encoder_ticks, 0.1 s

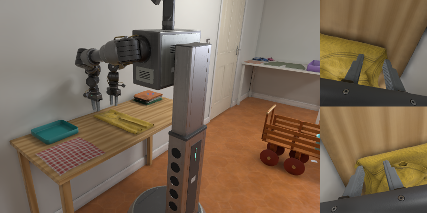R joints 73 -2 -101 44 -69 -2 43, 597 -61 69, -1 6 -100, -100 -5 0, 39. L joints 79 2 -116 54 -59 8 58, 600 94 71, 0 -5 -100, 100 3 0, 39. Torso joints 841. Base. Camera -729 986 692, 60 -72 -36, -76 -65 3
2883,2030,899,2545,1266,2029,2543,39,2948,2074,724,2659,1373,2139,2703,39,841,0,0,2048

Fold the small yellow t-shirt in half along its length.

2881,1982,878,2449,1272,2066,2509,39,2944,2068,721,2644,1376,2143,2697,39,841,0,0,2048
